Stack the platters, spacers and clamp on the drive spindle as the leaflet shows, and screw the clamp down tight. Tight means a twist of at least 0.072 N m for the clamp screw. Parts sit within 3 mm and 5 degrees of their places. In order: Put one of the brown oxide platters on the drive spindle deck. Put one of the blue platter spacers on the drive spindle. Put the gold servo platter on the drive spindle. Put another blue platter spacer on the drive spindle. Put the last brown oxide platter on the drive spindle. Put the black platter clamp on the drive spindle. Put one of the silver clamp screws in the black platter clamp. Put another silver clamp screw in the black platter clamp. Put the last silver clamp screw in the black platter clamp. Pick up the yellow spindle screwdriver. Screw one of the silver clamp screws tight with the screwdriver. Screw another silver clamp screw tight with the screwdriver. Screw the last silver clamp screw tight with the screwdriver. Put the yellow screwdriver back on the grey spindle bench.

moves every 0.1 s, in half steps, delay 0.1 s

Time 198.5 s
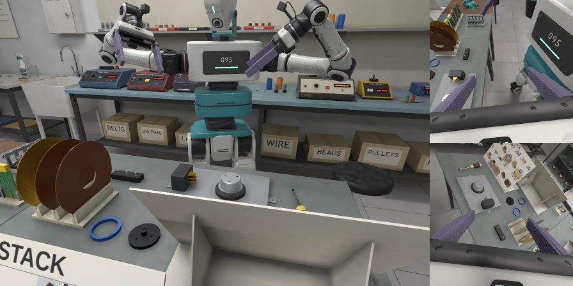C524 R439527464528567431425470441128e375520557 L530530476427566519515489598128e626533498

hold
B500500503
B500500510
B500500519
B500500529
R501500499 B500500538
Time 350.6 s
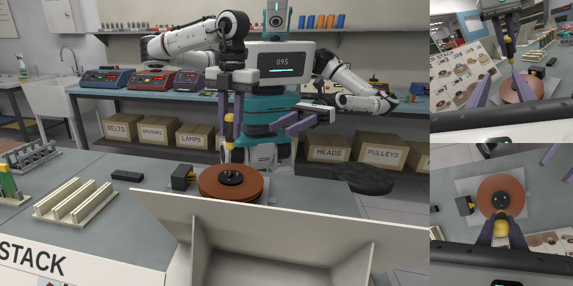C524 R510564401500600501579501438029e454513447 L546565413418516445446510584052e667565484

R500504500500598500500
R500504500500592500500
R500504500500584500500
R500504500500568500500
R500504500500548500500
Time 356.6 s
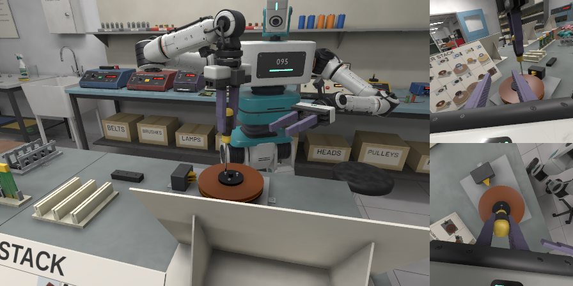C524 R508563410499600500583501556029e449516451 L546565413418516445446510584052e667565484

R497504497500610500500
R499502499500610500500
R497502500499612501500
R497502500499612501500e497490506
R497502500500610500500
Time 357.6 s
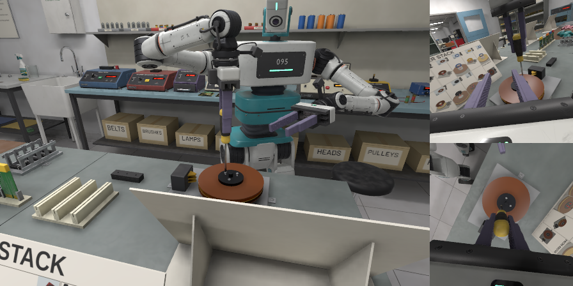C524 R507563410501600501505501400029e448514453 L546565413418516445446510584052e667565484

hold
hold
R500494500500450500500
R500488497499400501500
R502488496500386503500
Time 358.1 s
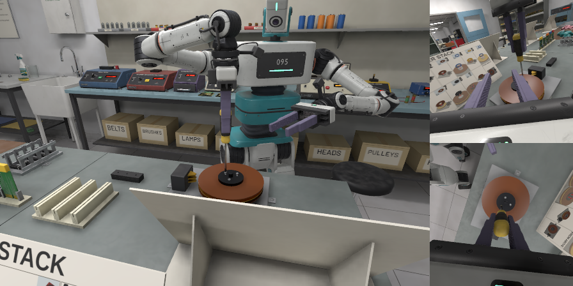C524 R507563410501600501512501401029e448513453 L546565413418516445446510584052e667565484

R503494497501384501500e507498493
R501500499500384500500
R501500499500384500500
R503500500500384500500
R504498499500384500500e503500497
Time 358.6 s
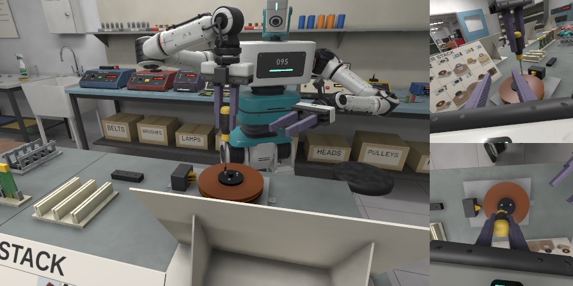C524 R508562410499600501594501467029e449514451 L546565413418516445446510584052e667565484

R503498500499382501500
R501498501499382501500
R501500501500384500500
R501500501500384500500e500502500
R501500501500384500500
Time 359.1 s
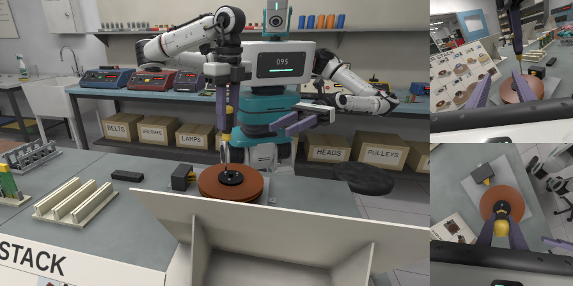C524 R508561410499600499571501571029e450516450 L546565413418516445446510584052e667565484

R500500503500384500500
R500502503500382500500
R500504503500382500500e499502501
R499504501499384501500
R499502501499384501500
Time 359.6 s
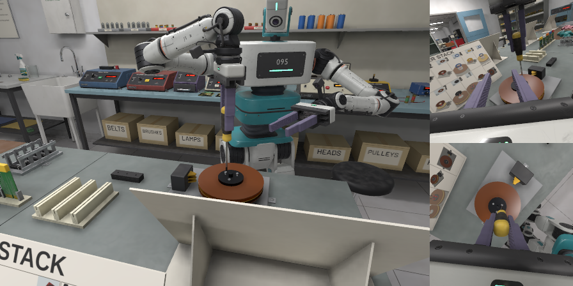C524 R509562410500600499466501594029e449517451 L546565413418516445446510584052e667565484

R499502501500384500500
R499502501500382500500
R499504501500382500500e499502501
R499508501500400500500
R500506500500484500500
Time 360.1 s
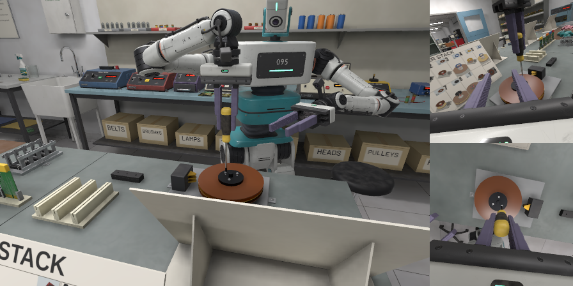C524 R508563411501600499401501510029e448520451 L546565413418516445446510584052e667565484

R503504500501572499500
R503502500500610497500
R503502500500616497500e497494503
R504502499500616497500
R503502497500616497500
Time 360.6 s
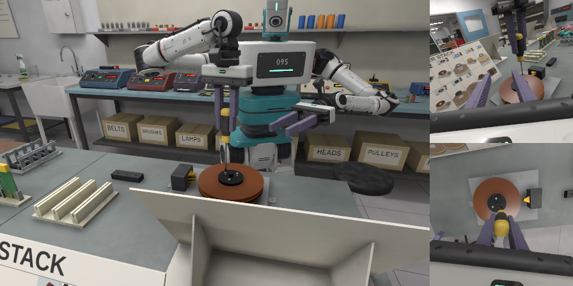C524 R508563411500600499419501559029e448519451 L546565413418516445446510584052e667565484

R504502496499618499500e503492500
R504502496499618499500
R502502496499616499500
R500502494500616497500e497496503
R499502496499618499500
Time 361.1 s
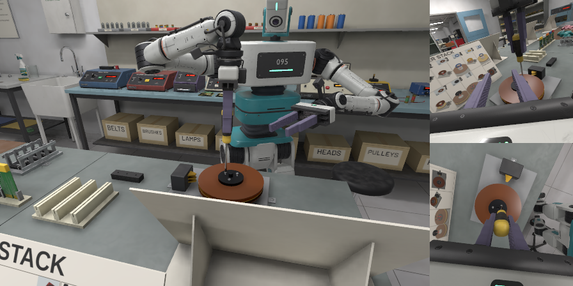C524 R509563410498600499518501598029e449518450 L546565413418516445446510584052e667565484

R500502497499618499500
R500502497497616500500e498490504
R499502496499616499500
R497502497499618499500
R497502497497618500500
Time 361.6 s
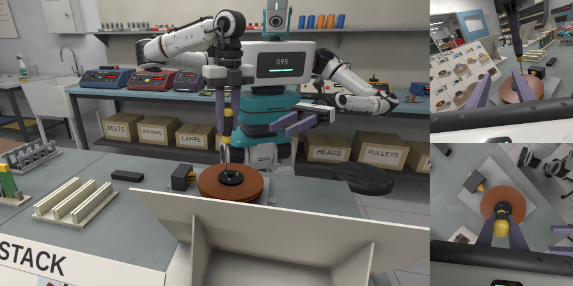C524 R508563410498600501597501526029e450515451 L546565413418516445446510584052e667565484

R497502500497616500500e497492506
R497502500497616500500
R497502500499618499500
R497502500500618500500
R499502501500616500500e496490507
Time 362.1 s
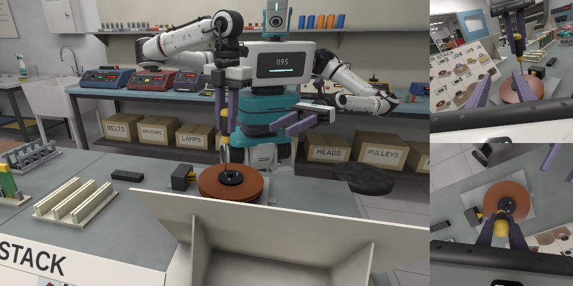C524 R508563410500600501565501424029e449514452 L546565413418516445446510584052e667565484

R499502501499608501500
R499502501500568500500
hold
hold
hold
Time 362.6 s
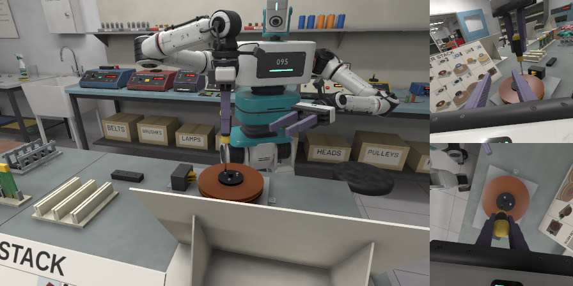C524 R507563410501600501495501400029e448513453 L546565413418516445446510584052e667565484

R500494500499450501500
R500488497499400501500
R502488496501384501500
R501496499501384501500e506498494
R501500499500384500500
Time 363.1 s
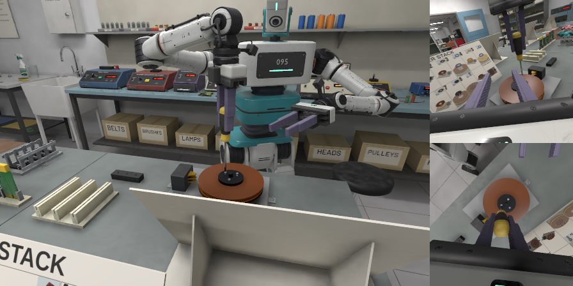C524 R508562410500600501553501415029e449514451 L546565413418516445446510584052e667565484

R501498499500382500500
R503498500500382500500
R503500500500384500500e501502499
R503500500500384500500
R503498500500382500500
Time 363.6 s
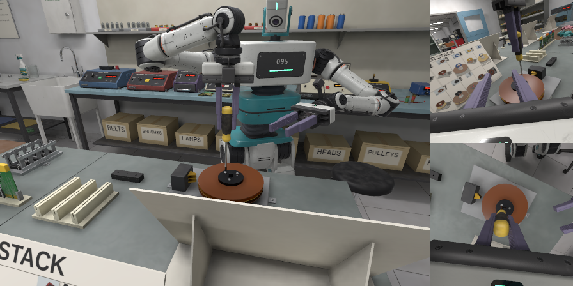C524 R508562409499600500599501511029e450515451 L546565413418516445446510584052e667565484

R501500501499382501500
R501500501499384501500e500500500
R500500503500384500500
R500500503500384500500
R500502503500384500500
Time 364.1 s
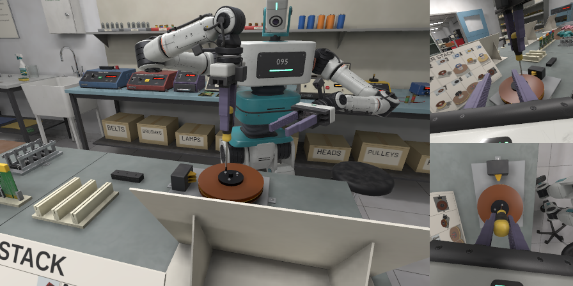C524 R509561410499600499533501594029e449516450 L546565413418516445446510584052e667565484

R501502501500382500500e499502501
R499504501500382500500
R499502501499384501500
R499502501499384501500
R499502501500384500500e500502500
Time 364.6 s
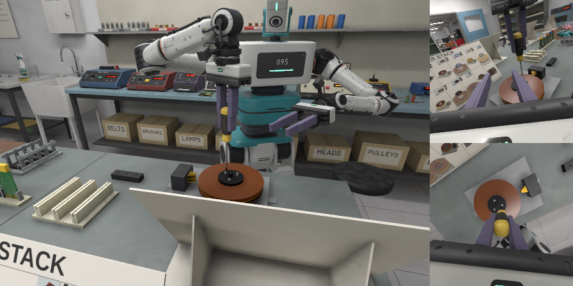C524 R508562410500600499429501570029e449519451 L546565413418516445446510584052e667565484

R499506501500384500500
R497506500500398500500
R500506500500482500500
R503504500501572499500
R503502500500610497500e500490503
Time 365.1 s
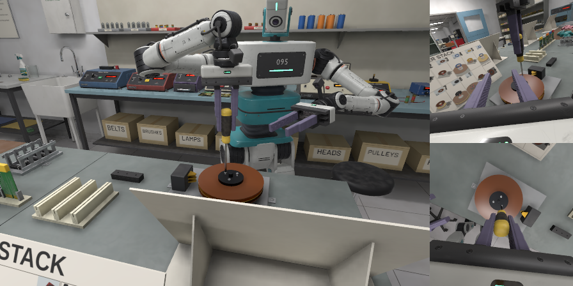C524 R508563411501600499400501499029e449520451 L546565413418516445446510584052e667565484

R504502499499616499500
R504502499499618499500
R503502497500618497500
R503502497500618497500
R503502497499616499500e499494501
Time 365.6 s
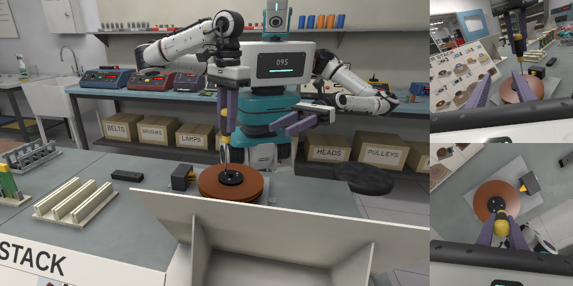C524 R508563410499600499453501588029e449519451 L546565413418516445446510584052e667565484

R502502496499616499500
R500502494499618499500e501490501
R500502494499618499500
R499502496499616499500
R500502497497616500500
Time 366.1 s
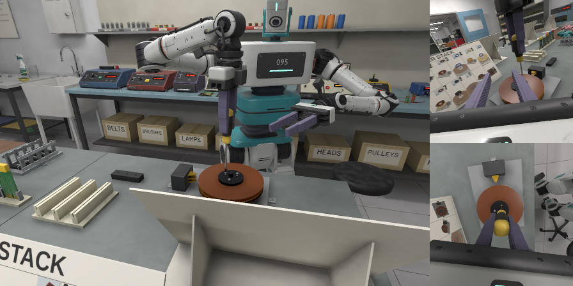C524 R508563410498600500560501580029e450517450 L546565413418516445446510584052e667566484

R500502497497618500500e494494506
R497502497497616500500
R497502497497616500500
R497502497497618500500e497492506
R496502498497618500500
